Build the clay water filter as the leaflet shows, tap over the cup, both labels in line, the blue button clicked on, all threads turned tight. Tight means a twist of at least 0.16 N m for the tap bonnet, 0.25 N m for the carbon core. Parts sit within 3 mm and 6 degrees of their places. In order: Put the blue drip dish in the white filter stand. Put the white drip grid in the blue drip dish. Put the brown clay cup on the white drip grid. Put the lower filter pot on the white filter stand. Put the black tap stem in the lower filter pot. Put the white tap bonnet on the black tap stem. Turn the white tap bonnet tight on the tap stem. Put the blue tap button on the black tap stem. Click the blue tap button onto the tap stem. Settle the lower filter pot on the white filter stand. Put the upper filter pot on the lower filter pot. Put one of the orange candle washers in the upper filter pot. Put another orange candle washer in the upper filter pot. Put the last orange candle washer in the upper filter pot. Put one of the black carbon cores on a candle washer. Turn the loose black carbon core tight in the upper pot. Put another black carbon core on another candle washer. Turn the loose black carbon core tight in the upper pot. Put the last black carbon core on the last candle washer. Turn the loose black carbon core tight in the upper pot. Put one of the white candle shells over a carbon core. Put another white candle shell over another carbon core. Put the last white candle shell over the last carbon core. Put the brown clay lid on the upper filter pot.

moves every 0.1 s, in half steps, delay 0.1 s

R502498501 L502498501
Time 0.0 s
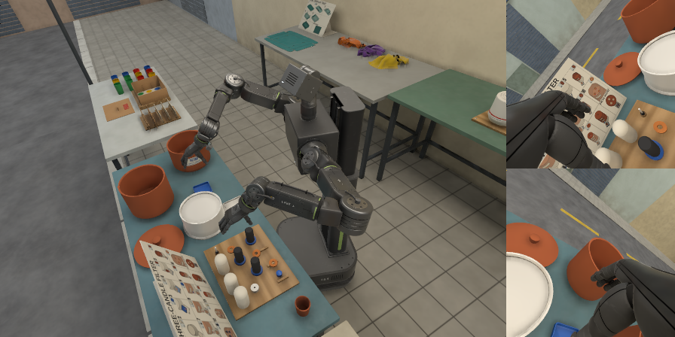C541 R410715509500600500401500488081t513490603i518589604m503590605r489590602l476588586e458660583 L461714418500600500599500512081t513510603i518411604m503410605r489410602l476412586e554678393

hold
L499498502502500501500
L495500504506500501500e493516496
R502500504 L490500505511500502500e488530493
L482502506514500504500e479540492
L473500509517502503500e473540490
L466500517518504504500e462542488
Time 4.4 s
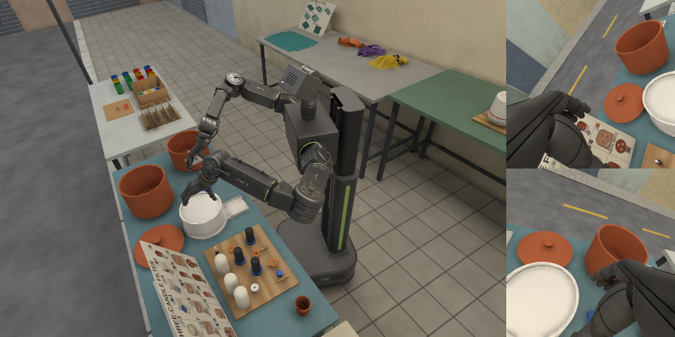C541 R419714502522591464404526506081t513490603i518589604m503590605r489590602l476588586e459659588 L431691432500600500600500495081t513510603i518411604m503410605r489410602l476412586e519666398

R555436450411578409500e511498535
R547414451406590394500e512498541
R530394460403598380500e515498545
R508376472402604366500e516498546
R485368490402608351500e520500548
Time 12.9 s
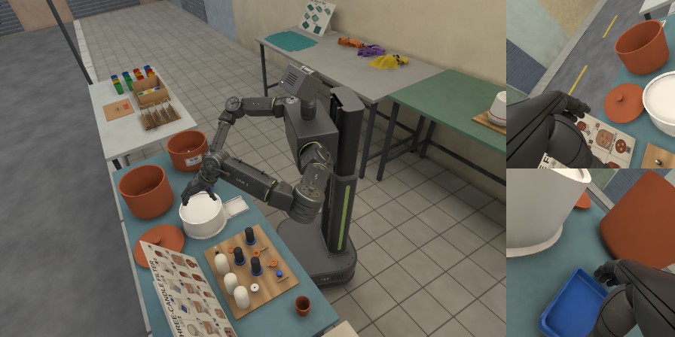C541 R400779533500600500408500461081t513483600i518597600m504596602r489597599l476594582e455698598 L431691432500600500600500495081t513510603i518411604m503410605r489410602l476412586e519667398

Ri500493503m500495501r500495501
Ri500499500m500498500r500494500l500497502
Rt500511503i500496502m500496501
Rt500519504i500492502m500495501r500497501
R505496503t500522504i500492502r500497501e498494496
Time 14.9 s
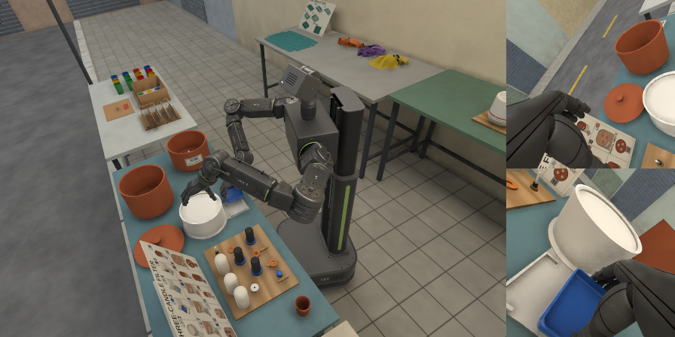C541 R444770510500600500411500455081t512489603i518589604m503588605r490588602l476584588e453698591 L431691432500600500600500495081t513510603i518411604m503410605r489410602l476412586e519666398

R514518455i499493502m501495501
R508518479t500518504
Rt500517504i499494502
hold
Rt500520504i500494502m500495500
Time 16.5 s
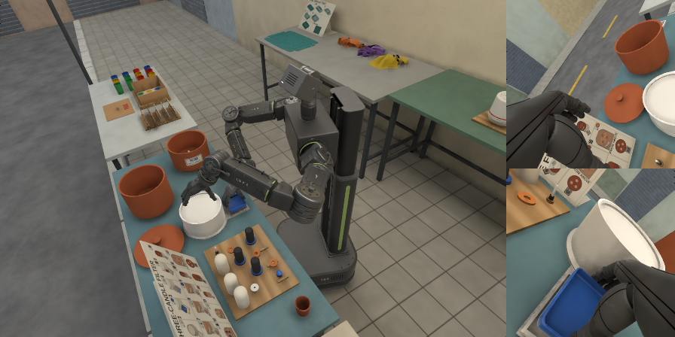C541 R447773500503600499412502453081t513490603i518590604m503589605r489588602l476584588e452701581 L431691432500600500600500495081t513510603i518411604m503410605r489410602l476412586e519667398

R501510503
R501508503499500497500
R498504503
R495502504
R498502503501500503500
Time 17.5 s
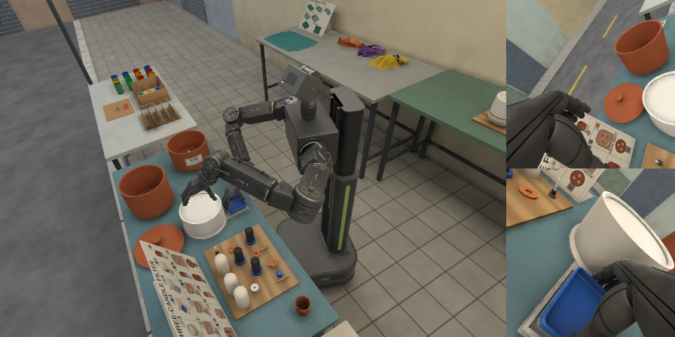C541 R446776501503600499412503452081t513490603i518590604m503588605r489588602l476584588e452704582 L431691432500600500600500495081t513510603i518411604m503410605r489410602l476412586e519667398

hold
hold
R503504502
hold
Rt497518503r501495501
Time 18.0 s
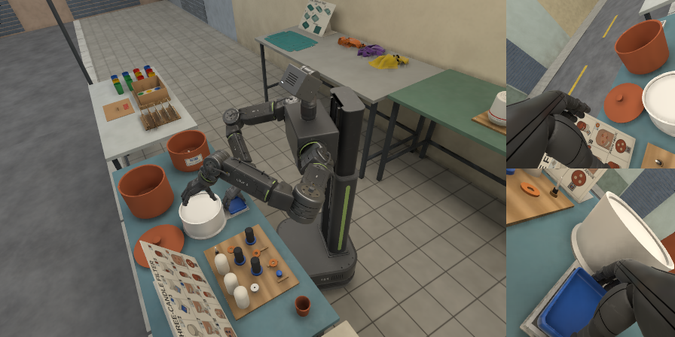C541 R447778500501600501412501452081t513490603i518590604m503589605r489588602l476584588e452705581 L431691432500600500600500495081t513510603i518411604m503410605r489410602l476412586e519667398

hold
Rt498509502i500496501m500496500r500497501
R501498503500498500500t501500500i500499500m499500500r499500500
Rt500499500i500501499m500501500r500501500l500501500
Rt500499500i500502499m500502500r500502500l500502499
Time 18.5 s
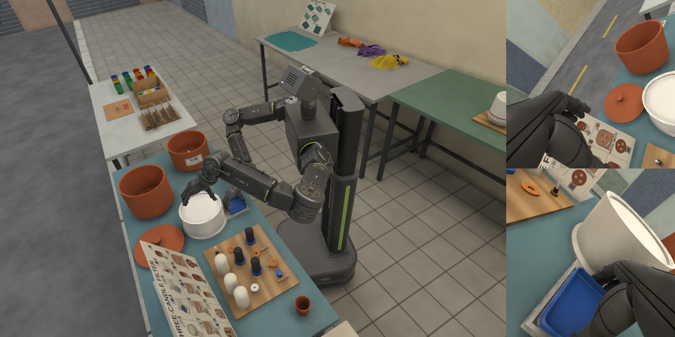C541 R447777500501600501412501452081t513489603i518590604m503589605r489589602l476584588e452705581 L431691432500600500600500495081t513510603i518411604m503410605r489410602l476412586e519667398

Rt499499500i500503499m500503499r500503500
R502498501499502502500t500498499i500504498m500503498r500503499l500503498
R500480504t500494496i500506496m500506496r500506497l500508495
R497446512t500495497i500503498m500504498e497462517
R490414524500500500500t499498499i500501500m500502500r500502498l500507495e497436531
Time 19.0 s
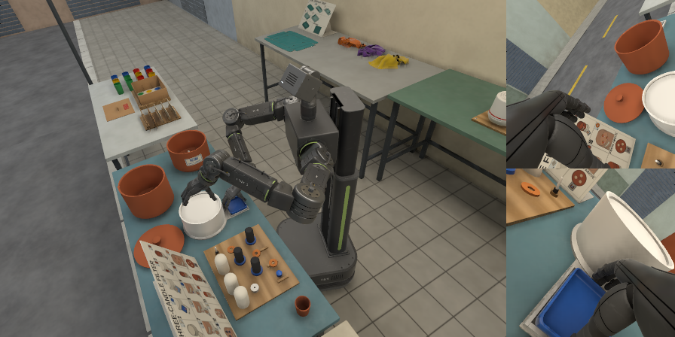C541 R447777501500600501412501452081t513485601i518594601m503593603r489593601l476586587e452705581 L431691432500600500600500495081t513510603i518411604m503410605r489410602l476412586e519667398

R484396537i500498501e501420548
R480388544i500498501m500499500r500499500e508418559 Le497500501
R477386549t500501500l500501499e515422563
R477390549e520426559
R479400546e522434559
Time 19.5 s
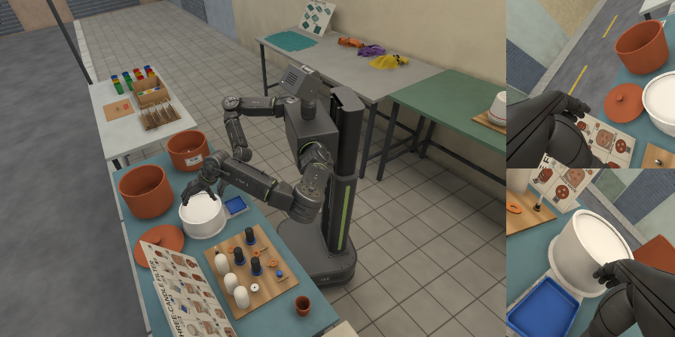C541 R443757507500600500412500452081t512484601i518594601m503595603r489595599l477591584e453690591 L431691432500600500600500495081t513510603i518411604m503410605r489410602l476412586e519666398

R485424535
R492456521
R497482508
hold
hold
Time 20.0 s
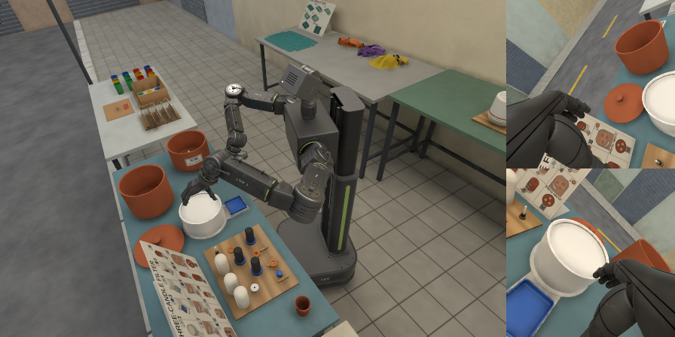C541 R440742514500600501412501452081t512484601i518594601m503595602r489595599l477590584e456680599 L431691432500600500600500495081t513510603i518411604m503410605r489410602l476412586e519666398

hold
hold
B502495505
B507488513
B512478523
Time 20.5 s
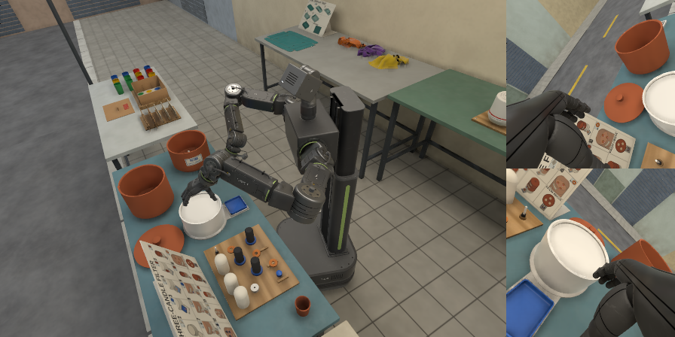C541 R439742513500600501413501451081t512484601i518594601m503595602r489595599l477590584e456680599 L432691432500600500600500495081t513510603i518411604m503410605r489410602l476412586e519666398

B517470531
B522461540
B527455548
B530449554
B533445559
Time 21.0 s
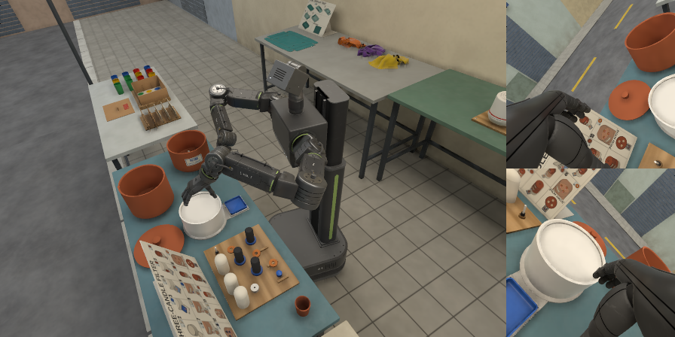C541 R428742515500600501420501440081t512484601i518594601m503595602r489595599l477590584e435680602 L431691434500600500600500509081t513510603i518411604m503410605r489410602l476412586e523666410

B535441562
B537439565
B537439565
B537440565
B535441563
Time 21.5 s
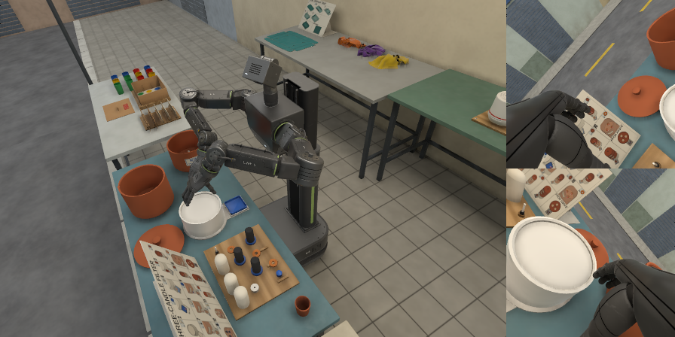C541 R409742515500600501436501423081t512484601i518594601m503595602r489595599l477590584e397680600 L430691436500600500595500531081t513510603i518411604m503410605r489410602l476412586e525666433

B533444559
B530449554
B526456547
B522462540
B517470532
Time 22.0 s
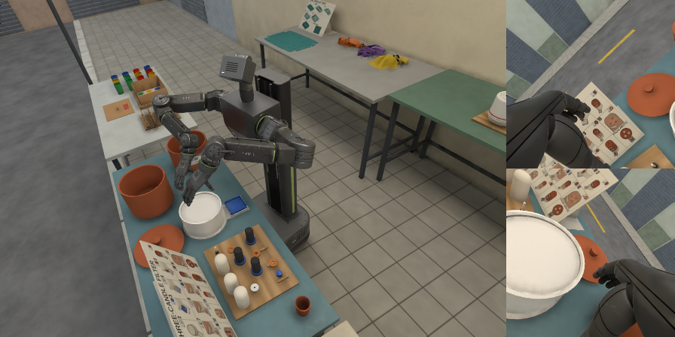C541 R393743511500600501452501412081t512484601i518594601m503595602r489595599l477590584e363680592 L429691438500600500587500549081t513510603i518411604m503410605r489410602l476412586e523666455

B512478523
B507487513
hold
hold
hold
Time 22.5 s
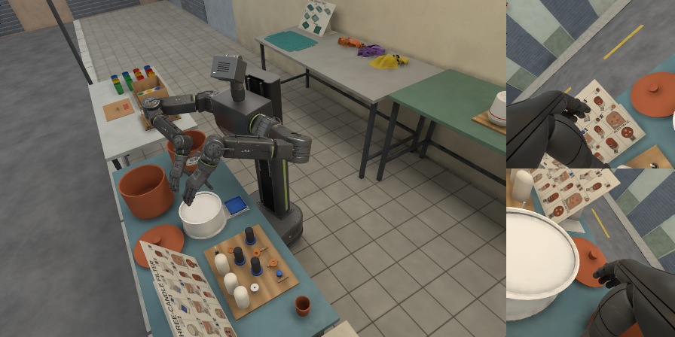C541 R388742509500600501457501410081t512484601i518594601m503595602r489595599l477590584e352680587 L429691438500600500584500554081t513510603i518411604m503410605r489410602l476412586e521666462

hold
hold
hold
hold
hold
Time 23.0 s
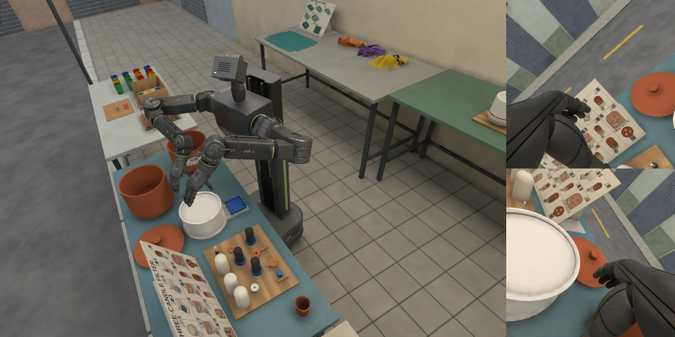C541 R389743509500600501457501410081t512484601i518594601m503595602r489595599l477590584e352680587 L429691438500600500584500554081t513510603i518411604m503410605r489410602l476412586e521666462

R495460508500502500500
R482426517500504500500
R454418540500510500500
R429438562500516500500e489474592
R408466579500520500500e489492611
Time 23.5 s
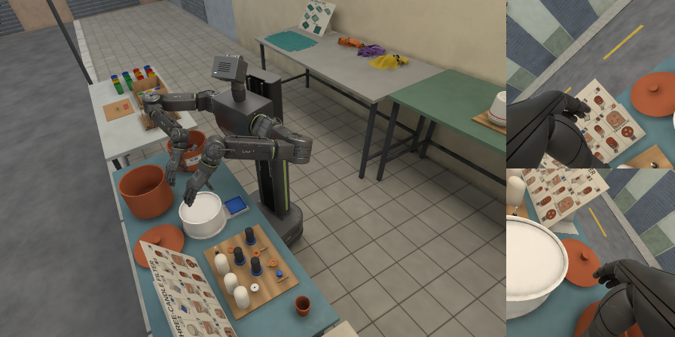C541 R384732512500600501454501411081t512484601i518594601m503595602r489595599l477590584e351676592 L430691438500600500584500554081t513510603i518411604m503410605r489410602l476412586e521666462

R399482586500524500500e493502621
R396492588500524500500e499514622
R396496588500524500500e507520617
R396496588500524500500e513520614
R396496588502524501500
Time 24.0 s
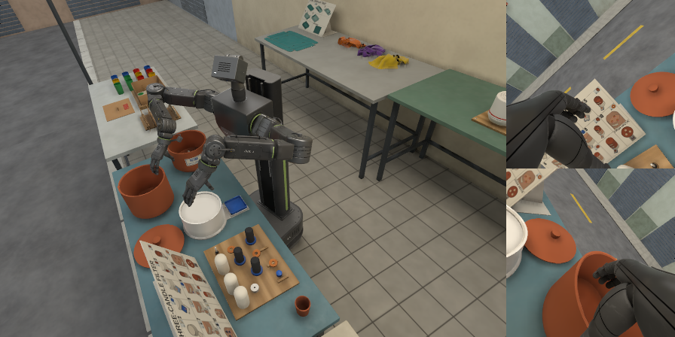C541 R363729529500600500440500420081t512484601i518594601m503595602r489595599l477590584e350677617 L429691438500600500584500554081t513510603i518411604m503410605r489410602l476412586e521667462

R394496590502524501500
R396496588501524503500
R396496588499524502500
R396496588499524502500
R396496588502524501500
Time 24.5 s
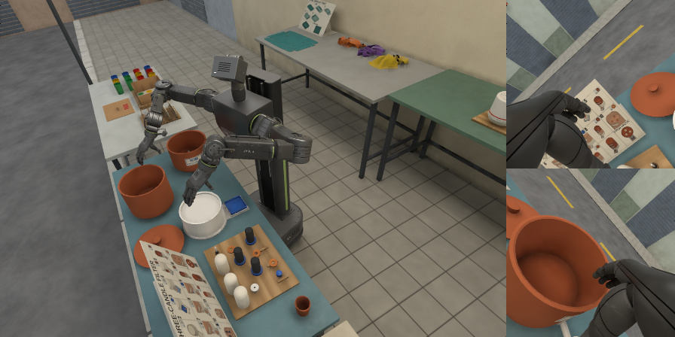C541 R341729548500600500427500431081t512484601i518594601m503595602r489595599l477590584e355682638 L429691438500600500584500554081t513510603i518411604m503410605r489410602l476412586e521667462

R396496588502526501500
R397496586502526501500
R398496587500524500500
R398500587499524502500
R398510587501524503500
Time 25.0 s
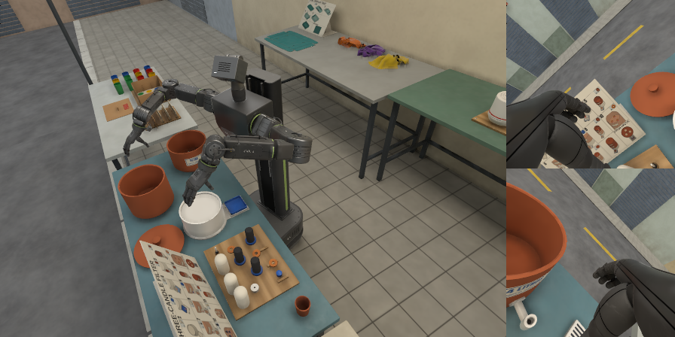C541 R319728566501600500416501445081t512484601i518594601m503595602r489595599l477590584e361687650 L429691438500600500584500554081t513510603i518411604m503410605r489410602l476412586e521667462

R404532582501522503500
R412558573502520501500
R433586555502516501500
R454610540501512503500e494510491
R475626522e489510488
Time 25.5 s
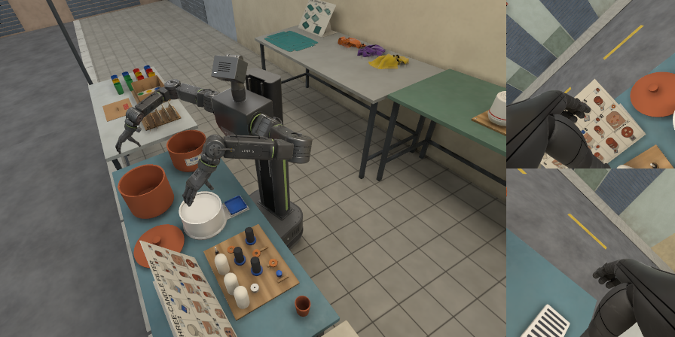C541 R300738581501600500409501458081t512484601i518594601m503595602r489595599l477590584e363690654 L429691438500600500584500554081t513510603i518411604m503410605r489410602l476412586e521666462

R489630510e484510481
R499624502e481514474
R503610499500500500500e480512471
R506586499
R504562500
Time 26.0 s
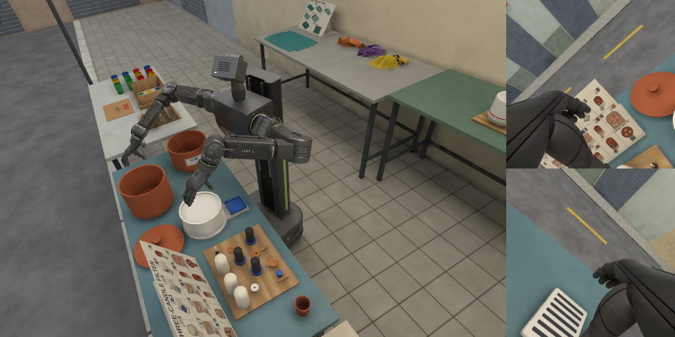C541 R297764583500600500408500460081t512484601i518594601m503595602r489595599l477590584e361692650 L429691438500600500584500554081t513510603i518411604m503410605r489410602l476412586e521666462

R504536500
hold
hold
hold
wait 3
R504496498
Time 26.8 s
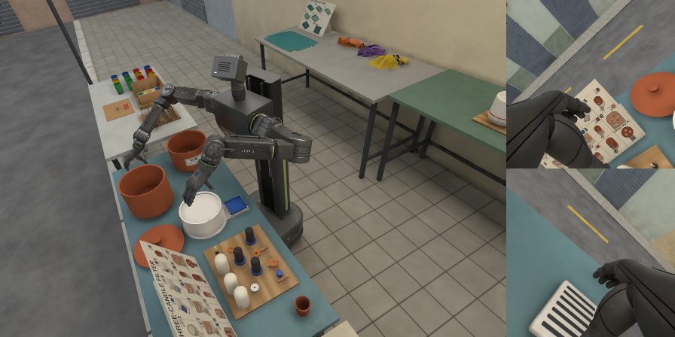C541 R298770583500600500408500460081t512484601i518594601m503595602r489595599l477590584e359693647 L429691438500600500584500554081t513510603i518411604m503410605r489410602l476412586e521666462

hold
hold
hold
hold
R502516501
R504534500
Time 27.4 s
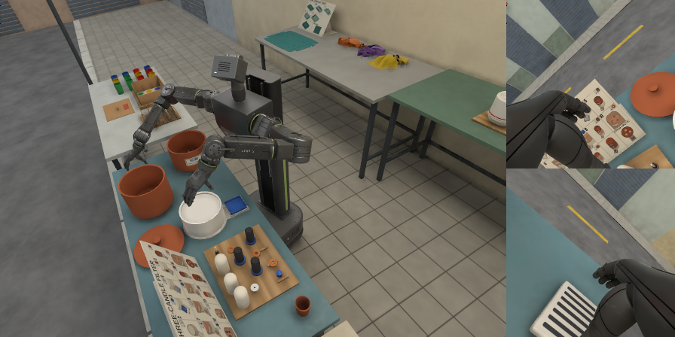C541 R298770583500600500408500460081t512484601i518594601m503595602r489595599l477590584e359693647 L429691438500600500584500554081t513510603i518411604m503410605r489410602l476412586e521666462

R504544500
R504542500
R502532501
R502522501
R502512501
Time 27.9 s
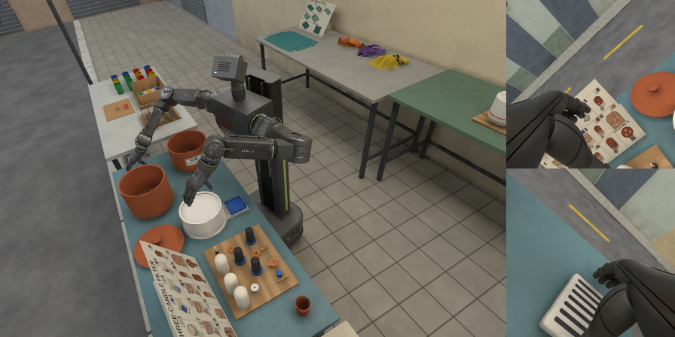C541 R298778583500600500408500460081t512484601i518594601m503595602r489595599l477590584e358695645 L429691438500600500584500554081t513510603i518411604m503410605r489410602l476412586e521666462

hold
hold
hold
Rt500504502i500497502m500498502r500499501l499496502
Rt500509504i500492504m500492503r500493503l499495503
Rt500513504i500488504m500488503r500489503l499495503
